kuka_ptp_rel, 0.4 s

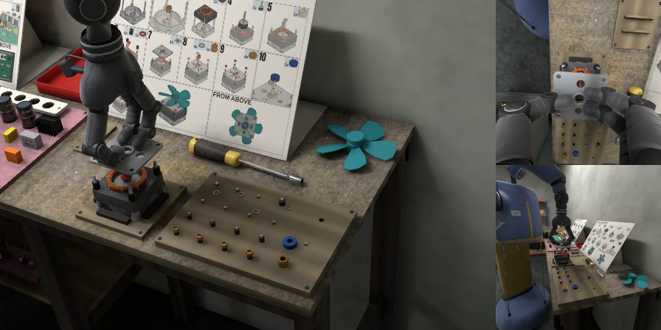R joints 118 20 -112 119 -67 18 129, 621 -1 105, -1 0 -100, 54 84 -1, 14, tips 0 -19 158, 15 17 160, -15 17 161. Torso joints 575. Camera 787 -917 766, 2 79 -62, 99 -9 -7

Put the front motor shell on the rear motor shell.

PTP_REL {A1 -0.06, A2 -0.12, A3 0.13, A4 0.22, A5 0.01, A6 -0.09, A7 0.36}
GRIP(0.0)
